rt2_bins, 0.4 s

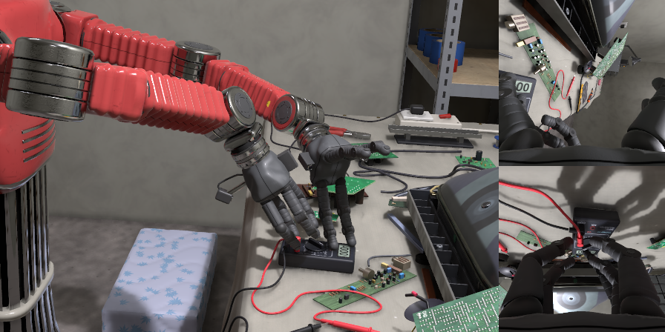R 638 -264 61, 58 2 -82, -3 100 0, 24, tips 18 -20 147, 18 20 146, -18 20 146, -18 -20 147. L 726 -285 121, 45 -80 -39, 16 -35 92, 126, tips 18 101 127, 18 -97 133, -18 -96 134, -18 102 129. Camera 584 -1446 558, -3 95 -31, 100 5 5

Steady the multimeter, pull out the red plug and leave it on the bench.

0 130 127 127 128 128 128 206 128 128 128 128 128 128 128 128 128 128 128 128 128 128 128 128 128 128 0 128 128 128 128 125 125 128 124 124 128 128 128
